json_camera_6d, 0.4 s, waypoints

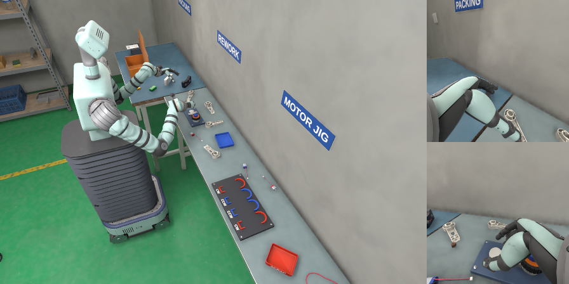R -160 -230 1670, -20 3 98, 96 -20 20, 29, tips 12 11 104, 13 68 105, 5 37 62. L -254 -437 1760, 78 53 33, -17 69 -70, 81, tips 13 10 103, 18 -89 104, 3 -90 105. Base. Camera 1080, 0 -71 -70
{"right": {"position": [-0.160, -0.230, 1.670], "rotation": [-0.201, -0.980, -0.006, 0.960, -0.198, 0.200], "gripper": 0.029, "thumb": [0.012, 0.011, 0.104], "index": [0.013, 0.068, 0.105], "middle": [0.005, 0.037, 0.062]}, "left": {"position": [-0.254, -0.437, 1.760], "rotation": [0.602, -0.491, -0.630, -0.171, 0.692, -0.702], "gripper": 0.081, "thumb": [0.013, 0.010, 0.103], "index": [0.018, -0.089, 0.104], "middle": [0.003, -0.090, 0.105]}, "base": [0.000, 0.000, 0.000]}

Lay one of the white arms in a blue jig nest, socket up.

{"right": {"position": [-0.160, -0.230, 1.670], "rotation": [-0.201, -0.980, -0.006, 0.960, -0.198, 0.200], "gripper": 0.029, "thumb": [0.012, 0.011, 0.104], "index": [0.013, 0.068, 0.105], "middle": [0.005, 0.037, 0.063]}, "left": {"position": [-0.254, -0.437, 1.760], "rotation": [0.602, -0.490, -0.631, -0.171, 0.693, -0.701], "gripper": 0.081, "thumb": [0.013, 0.010, 0.103], "index": [0.018, -0.089, 0.104], "middle": [0.003, -0.089, 0.105]}, "base": [0.098, -0.029, 0.042]}
